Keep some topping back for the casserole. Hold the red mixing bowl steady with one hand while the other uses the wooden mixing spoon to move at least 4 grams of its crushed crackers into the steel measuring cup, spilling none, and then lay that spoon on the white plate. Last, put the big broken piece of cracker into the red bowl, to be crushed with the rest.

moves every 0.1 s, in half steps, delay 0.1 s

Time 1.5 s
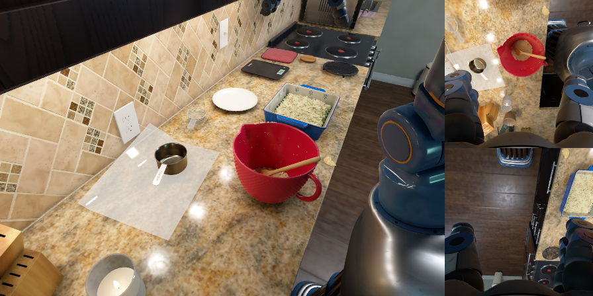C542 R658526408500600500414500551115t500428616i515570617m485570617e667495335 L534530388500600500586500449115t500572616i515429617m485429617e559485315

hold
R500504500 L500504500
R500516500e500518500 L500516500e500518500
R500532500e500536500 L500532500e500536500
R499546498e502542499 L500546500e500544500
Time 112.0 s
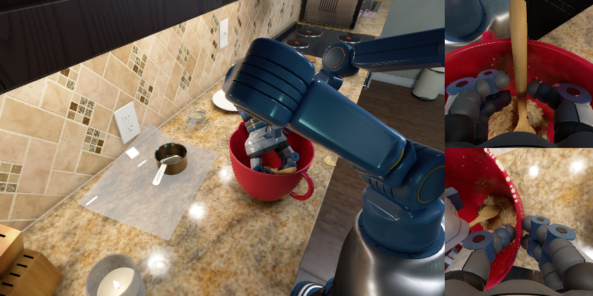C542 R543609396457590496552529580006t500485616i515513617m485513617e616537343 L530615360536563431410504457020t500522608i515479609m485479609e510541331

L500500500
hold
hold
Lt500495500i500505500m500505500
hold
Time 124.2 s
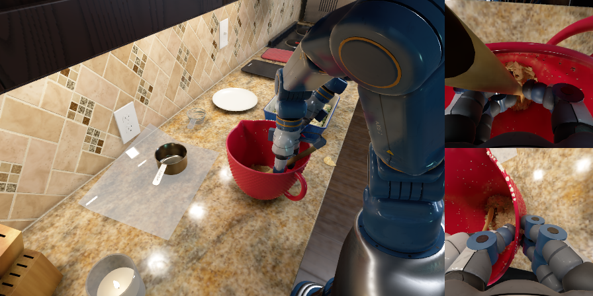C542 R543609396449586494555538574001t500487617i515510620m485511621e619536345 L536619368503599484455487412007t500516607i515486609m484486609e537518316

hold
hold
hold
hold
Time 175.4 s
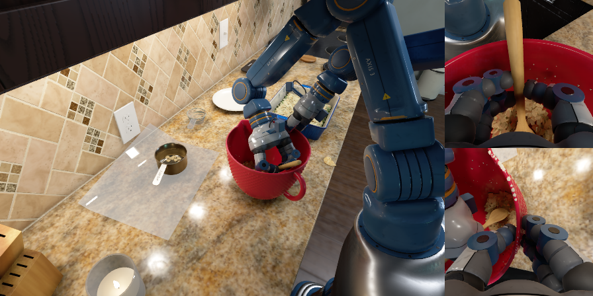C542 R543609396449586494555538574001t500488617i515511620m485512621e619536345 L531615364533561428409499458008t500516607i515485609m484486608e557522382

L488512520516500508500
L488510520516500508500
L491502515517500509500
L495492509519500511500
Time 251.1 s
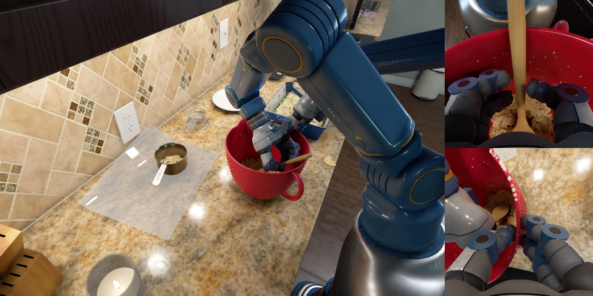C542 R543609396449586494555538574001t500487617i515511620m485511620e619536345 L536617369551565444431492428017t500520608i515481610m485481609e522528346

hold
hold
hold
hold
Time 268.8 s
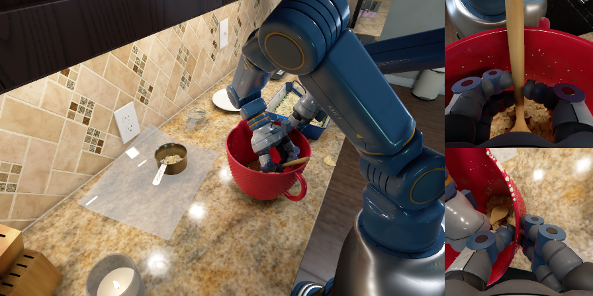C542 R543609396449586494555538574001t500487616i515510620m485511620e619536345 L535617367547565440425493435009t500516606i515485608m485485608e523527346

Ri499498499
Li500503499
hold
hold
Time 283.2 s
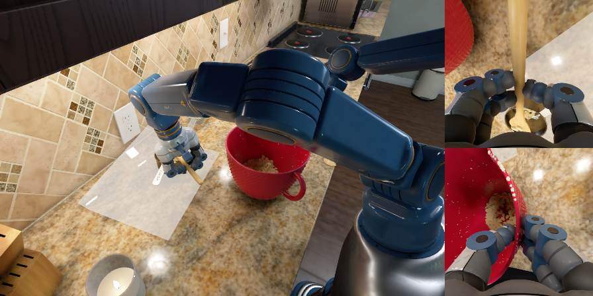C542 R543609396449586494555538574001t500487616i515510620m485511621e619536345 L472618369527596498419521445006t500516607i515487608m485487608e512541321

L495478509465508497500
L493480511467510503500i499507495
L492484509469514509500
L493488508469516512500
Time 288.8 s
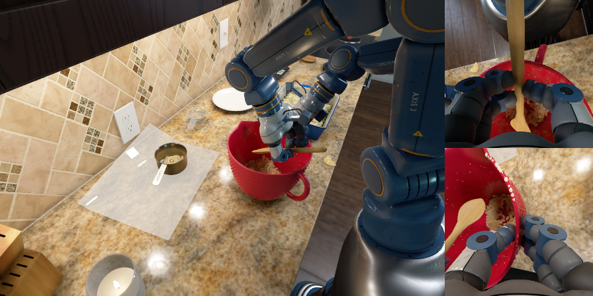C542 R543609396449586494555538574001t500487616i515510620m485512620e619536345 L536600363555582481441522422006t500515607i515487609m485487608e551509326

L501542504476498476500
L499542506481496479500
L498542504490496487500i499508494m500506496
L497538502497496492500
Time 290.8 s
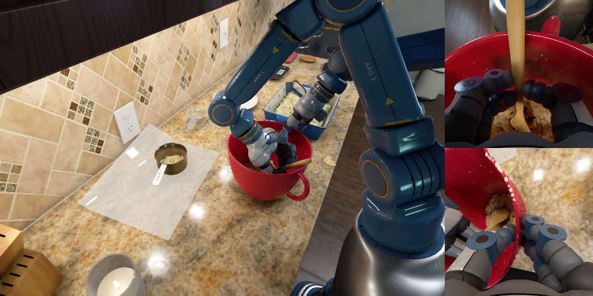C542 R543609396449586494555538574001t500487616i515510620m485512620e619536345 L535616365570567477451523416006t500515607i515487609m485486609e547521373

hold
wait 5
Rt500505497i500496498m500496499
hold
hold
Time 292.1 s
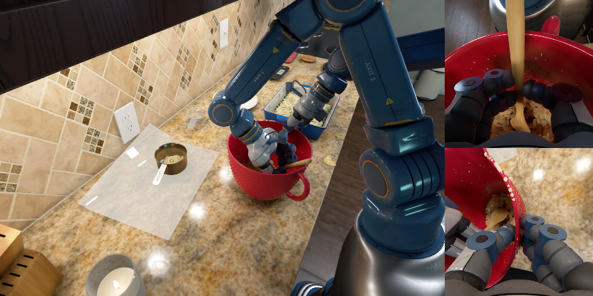C542 R543609396449586494555538574001t500487616i515510620m485511621e619536345 L535616365570567477451523416006t500515607i515487609m485486609e547521373

hold
hold
hold
hold
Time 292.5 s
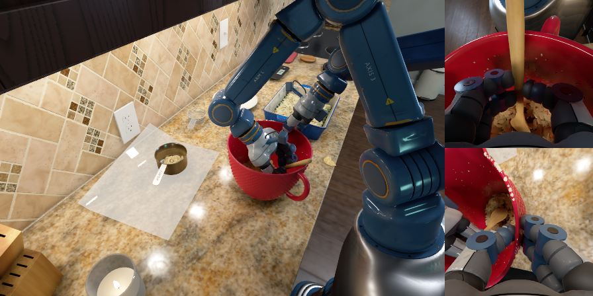C542 R543609396449586494555538574001t500487616i515510620m485511621e619536345 L535616365570567477451523416006t500515607i515487609m485486609e547520373

hold
hold
hold
L500500500
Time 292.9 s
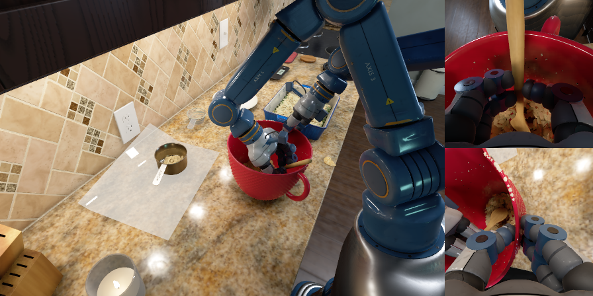C542 R543609396449586494555538574001t500487616i515510620m485511621e619536345 L535616365570567477451523416006t500515607i515487609m485486609e547520373

hold
hold
hold
L500500500
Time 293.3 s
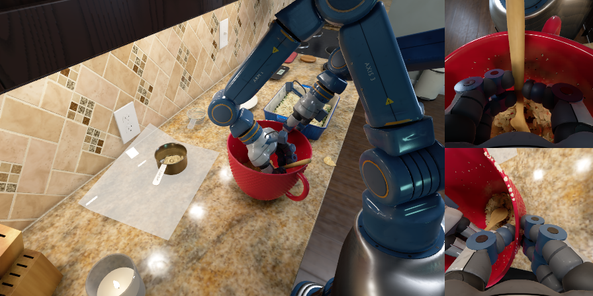C542 R543609396449586494555538574001t500487616i515510620m485511621e619536345 L535616365570567477451523416006t500515607i515487609m485486609e547521373

hold
hold
hold
Lt500493495i500508494
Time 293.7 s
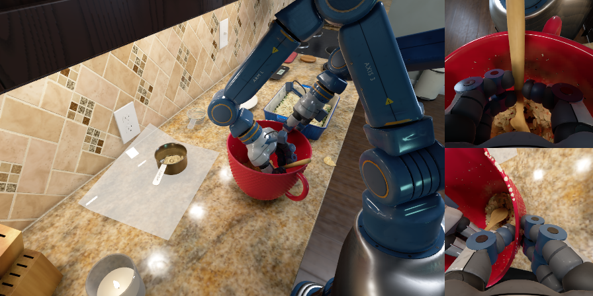C542 R543609396449586494555538574001t500487616i515510620m485511621e619536345 L535616365570567477451523416006t500515607i515487609m485486609e547521373

Lt500496497i500504497m500503498
Lt500501500i500501500m500501500
Li500499500m500499500
Lt500502500i500498500m500498500
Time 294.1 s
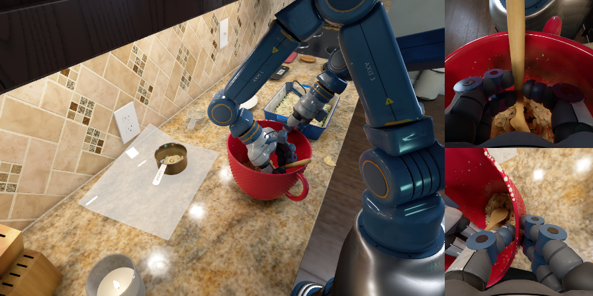C542 R543609396449586494555538574001t500487616i515510620m485511621e619536345 L535616365570567477451523416008t500516607i515486609m485486609e547521373

Lt500502500i500498500m500497500
Ri499498499 Lt500503500i500497500m500496500
Lt500503500i500496500m500496500
hold
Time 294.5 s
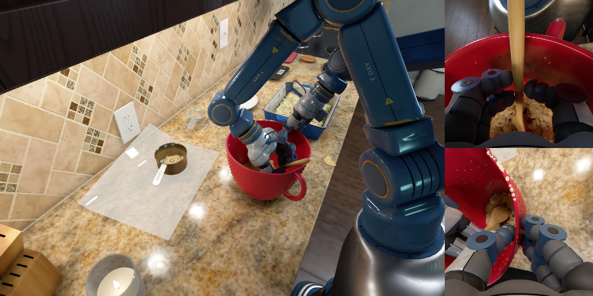C542 R543609396449586494555538574001t500487616i515510620m485511621e619536345 L535616365570567477451523416013t500518607i515483609m485483609e547521373

hold
hold
Lm500499501
Lt500501501
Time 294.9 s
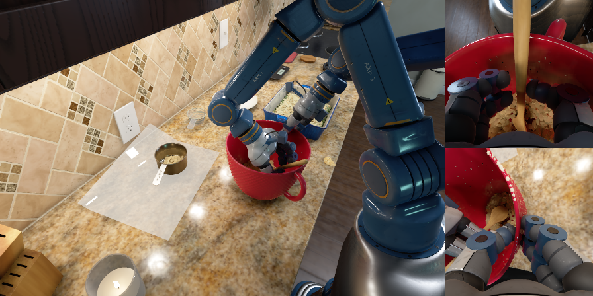C542 R543609396449586494555538574001t500487616i515510620m485511621e619536345 L535616365570567477451523416017t500520607i515481609m485481609e547521373

hold
hold
L502500499498504501500
L503502498492510503500
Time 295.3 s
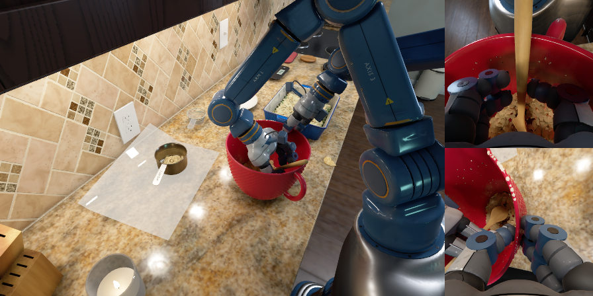C542 R543609396449586494555538574001t500487616i515510620m485511621e619536345 L535616365570567477451523416018t500521608i515481609m485480610e547521373

L503502498488518507500
L503502500485524509500
L500502500483526511500
L500500500483526511500
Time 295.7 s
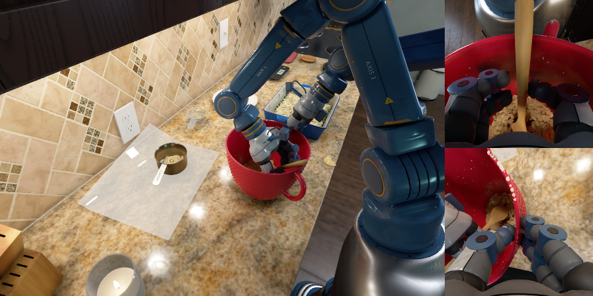C542 R543609396449586494555538574001t500487616i515510620m485511621e619536345 L535617365562568460438512423018t500521608i515481609m485480610e549520374

L500500500483526511500
L502502499483526511500
L502502499486520508500
L500500500489514506500
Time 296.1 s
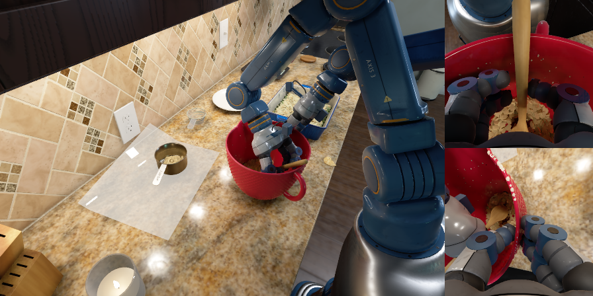C542 R543609396449586494555538574001t500487616i515510620m485511621e619536345 L535617365547566441424497436018t500521608i515481609m485480610e553520377

L500500500495508504500
L500500500498504501500
hold
hold
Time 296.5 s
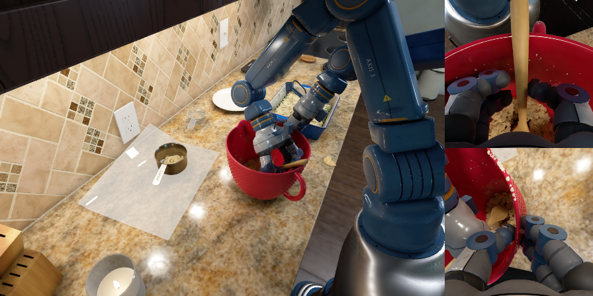C542 R543609396449586494555538574001t500487616i515510620m485511621e619536345 L535617365542565437420493440018t500521608i515481609m485480610e555520378

hold
Ri500497498
hold
hold
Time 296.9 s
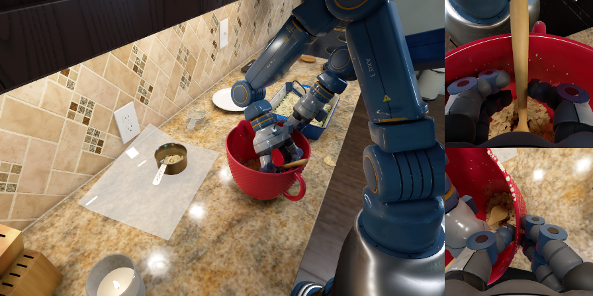C542 R543609396449586494555538574001t500487616i515510620m485511621e619536345 L535617365542565437420493440018t500521608i515481609m485480610e555521379

hold
hold
hold
hold
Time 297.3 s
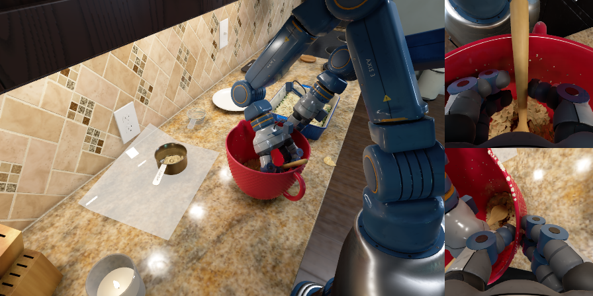C542 R543609396449586494555538574001t500487616i515511620m485511621e619536345 L535617365542565437420493440018t500521608i515481609m485480610e555521379

hold
hold
hold
hold
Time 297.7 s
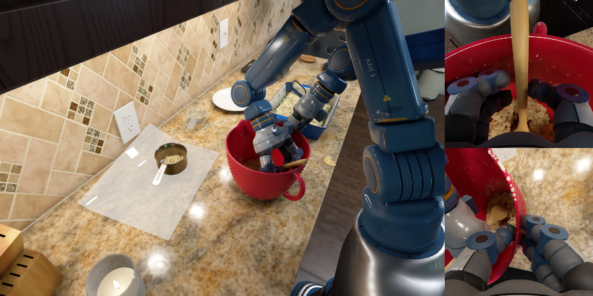C542 R543609396449586494555538574001t500487616i515511620m485511621e619536345 L535617365542565437420493440018t500521608i515481609m485480610e555521379

hold
hold
hold
hold
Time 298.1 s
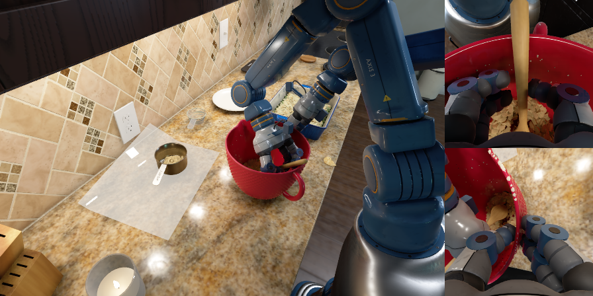C542 R543609396449586494555538574001t500487616i515511620m485511621e619536345 L535617365542565437420493440018t500521608i515481609m485480610e555521379

hold
hold
hold
hold
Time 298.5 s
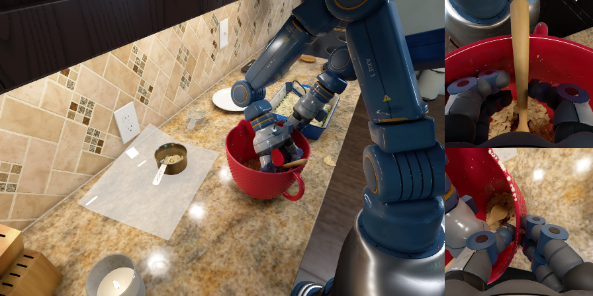C542 R543609396449586494555538574001t500487616i515511620m485511621e619536345 L535617365542565437420493440018t500521608i515481609m485480610e555521379

hold
hold
hold
hold
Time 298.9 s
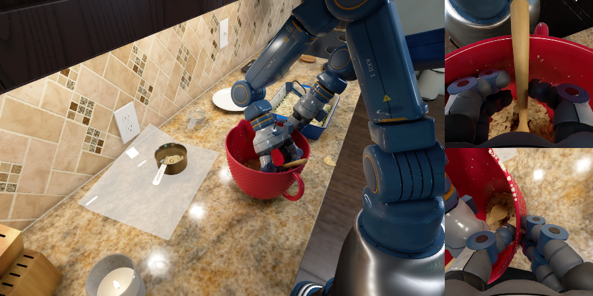C542 R543609396449586494555538574001t500487616i515511620m485511621e619536345 L535617365542565437420493440018t500521608i515481609m485480610e555521379

hold
hold
hold
hold
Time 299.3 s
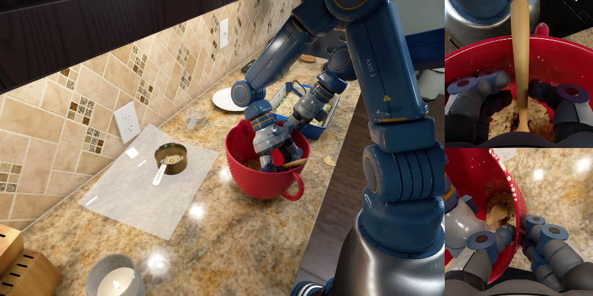C542 R543609396449586494555538574001t500487616i515511620m485511621e619536345 L535617365542565437420493440018t500521608i515481609m485480610e555521379

hold
hold
hold
hold
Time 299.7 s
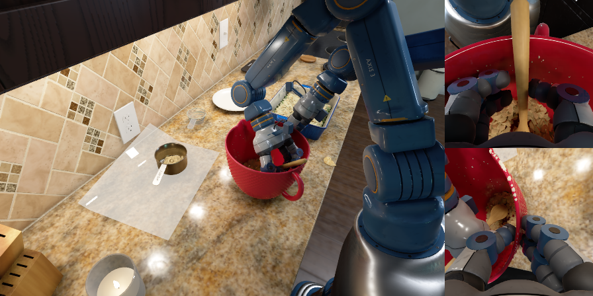C542 R543609396449586494555538574001t500487616i515511620m485511621e619536345 L535617365542565437420493440018t500521608i515481609m485480610e555521379

hold
hold
hold
hold
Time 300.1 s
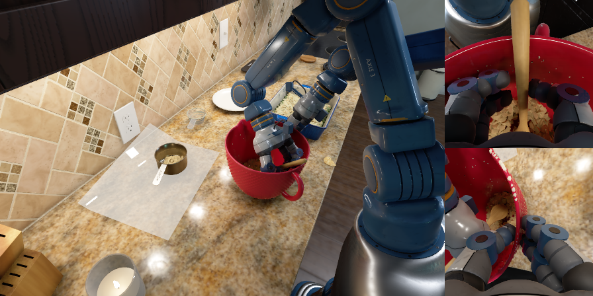C542 R543609396449586494555538574001t500487616i515511620m485511621e619536345 L535617365542565437420493440018t500521608i515481609m485480610e555521379

hold
hold
hold
hold
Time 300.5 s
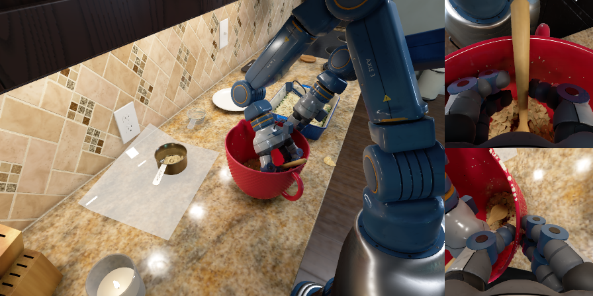C542 R543609396449586494555538574001t500487616i515511620m485511621e619536345 L535617365542565437420493440018t500521608i515481609m485480610e555521379

L494498502497506502500
L490498503494510505500
L488498504492510506500
L490498503494510505500
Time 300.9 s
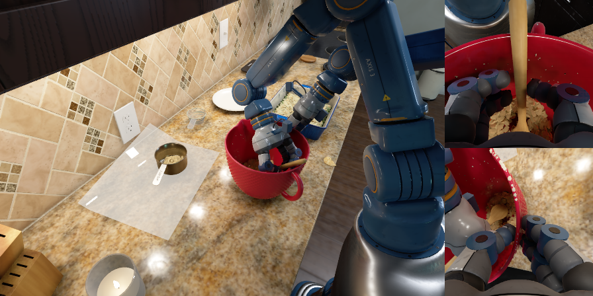C542 R543609396449586494555538574001t500487616i515511620m485511621e619536345 L534617366537564433418489444018t500521608i515481609m485480610e556521380

hold
hold
hold
hold
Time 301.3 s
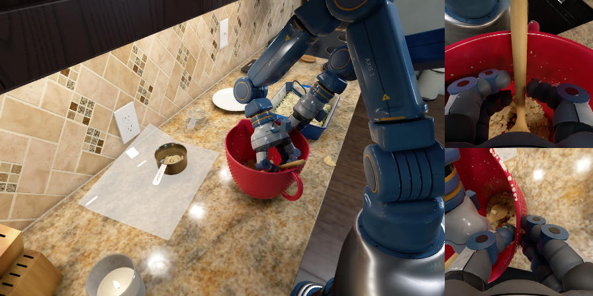C542 R543609396449586494555538574001t500487616i515511620m485511621e619536345 L533617366534563430416487447018t500521608i515481609m485480610e557522381

hold
hold
hold
hold
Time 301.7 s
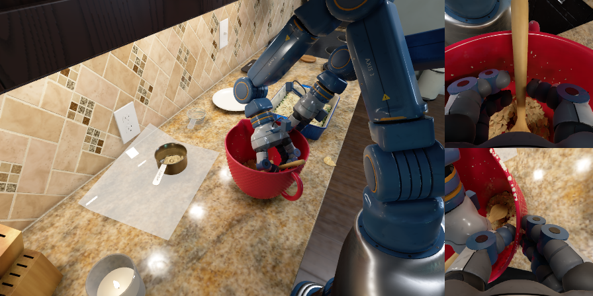C542 R543609396449586494555538574001t500487616i515511620m485511621e619536345 L533617366534563430416487447018t500521608i515481609m485480610e557522381

hold
hold
hold
hold
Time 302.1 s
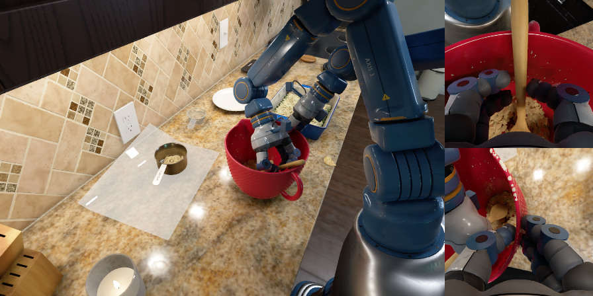C542 R543609396449586494555538574001t500487616i515511620m485511621e619536345 L533617366534563430416487447018t500521608i515481609m485480610e557522381

hold
hold
hold
L496500501498506501500
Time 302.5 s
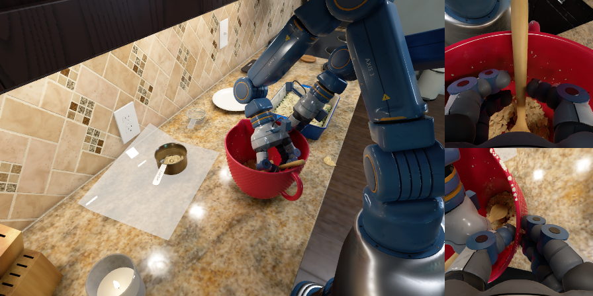C542 R543609396449586494555538574001t500487616i515511620m485511621e619536345 L533617366534563430416487447018t500521608i515481609m485480610e557522381

L493500501497510502500
Ri501497499m499497498 L496500501498508501500
hold
hold
